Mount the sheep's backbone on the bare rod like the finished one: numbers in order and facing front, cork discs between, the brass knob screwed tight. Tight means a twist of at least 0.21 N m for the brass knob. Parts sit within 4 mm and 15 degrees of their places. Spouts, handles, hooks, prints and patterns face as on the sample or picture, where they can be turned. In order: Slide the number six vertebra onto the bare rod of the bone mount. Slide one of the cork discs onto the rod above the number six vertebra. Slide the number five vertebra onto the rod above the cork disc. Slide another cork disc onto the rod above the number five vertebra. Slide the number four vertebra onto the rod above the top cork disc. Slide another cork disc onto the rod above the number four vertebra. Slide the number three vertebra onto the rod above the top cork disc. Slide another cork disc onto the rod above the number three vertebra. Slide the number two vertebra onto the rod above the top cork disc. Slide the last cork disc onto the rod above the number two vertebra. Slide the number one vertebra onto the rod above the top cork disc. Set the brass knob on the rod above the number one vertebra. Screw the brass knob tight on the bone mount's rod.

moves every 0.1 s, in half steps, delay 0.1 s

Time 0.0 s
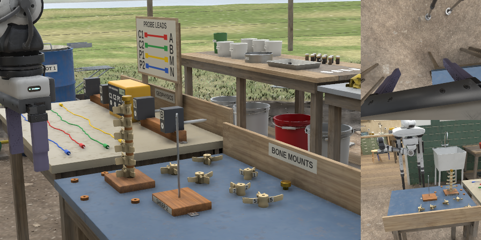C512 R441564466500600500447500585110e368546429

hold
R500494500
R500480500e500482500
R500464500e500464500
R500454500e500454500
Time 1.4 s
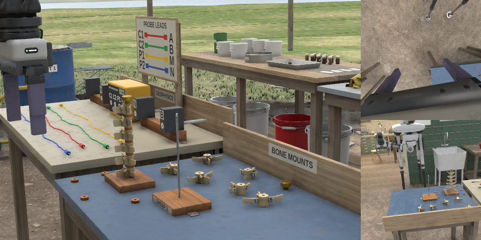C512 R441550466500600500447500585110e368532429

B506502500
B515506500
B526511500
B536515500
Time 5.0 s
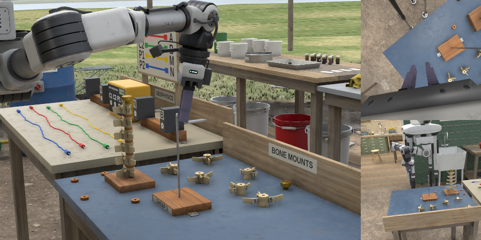C512 R500574578480598499496500600024e447521512

R518550597502532512500e569520552
R518552597502534512500e566522555
R518552597504534512500e559524555
R519552599506532511500
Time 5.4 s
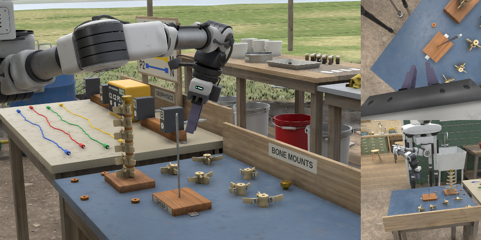C512 R504585599471596506521500598024e463525523

R519552599506532511500
R519552599506534511500
R519552599506534511500
R518552597506534511500e535538554
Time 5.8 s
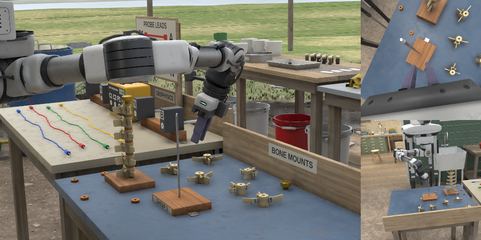C512 R508597621466592517545500590024e475533535

R519552599507534510500e534542555
R519552599509534509500e528542553
R519554599511534508500
R520556596509534509500
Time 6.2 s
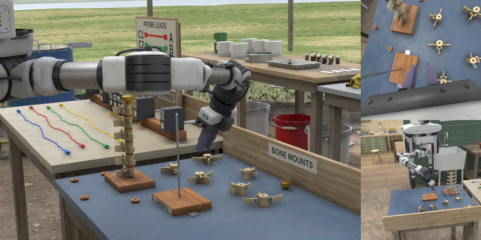C512 R512608642464588531565500576024e482542548

R519556592510530506500
R516562577509526504500
R510558549506518503500e506534528
R508548523e501522515
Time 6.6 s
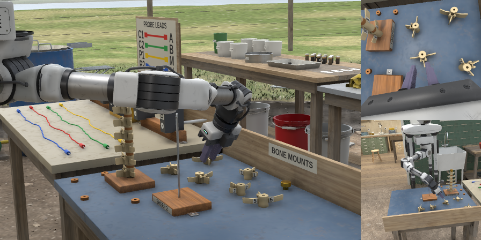C512 R515621660467584543580500560024e486553559

R504532507502504499500e498520505
R501518502e497512499
R502508499
hold
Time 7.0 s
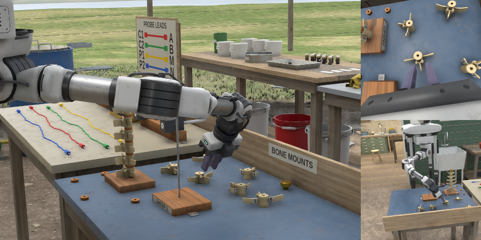C512 R516627662468584545581500558024e487557562

hold
hold
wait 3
R497506499500498500500
R495514498
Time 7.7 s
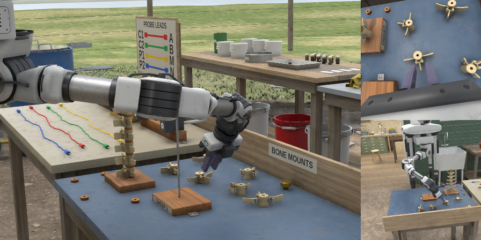C512 R516627662468584545581500558024e487558561

R495528498500498500500
R496536497500498500500
R499536498
R500528500
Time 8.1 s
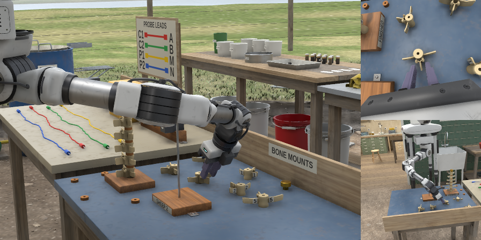C512 R515633662468584544580500560024e486561562

R500518500
R500510500
hold
hold
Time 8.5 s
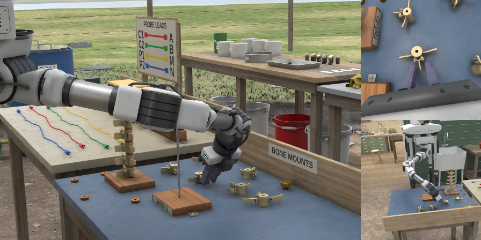C512 R515637662468584544580500560024e486564563

R500500500500500500476
hold
hold
hold
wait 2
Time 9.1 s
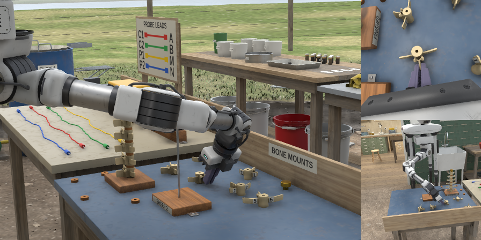C512 R515637662468584544580500560003e486564563

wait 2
R500490500
R500474500500498500500
R498446496500494500500e505468497
R496424493500486500500e505456497
